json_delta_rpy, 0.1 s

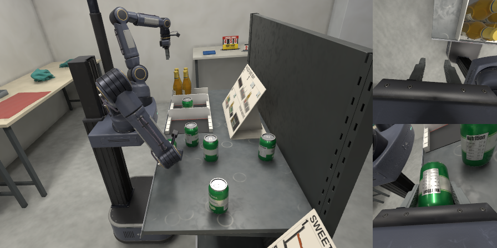R 289 -319 32, -14 86 -50, 96 0 -27, 65. L 228 471 276, 0 0 -100, 1 -100 0, 40. Base. Camera 442 -1154 652, -6 86 -50, 100 3 -7

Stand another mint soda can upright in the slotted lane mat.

{"right": {"position": {"x": -0.3, "y": 0.4, "z": 3.6}, "rotation": {"roll": -0.5, "pitch": 0.3, "yaw": 0.0}, "grip": 0.50}}
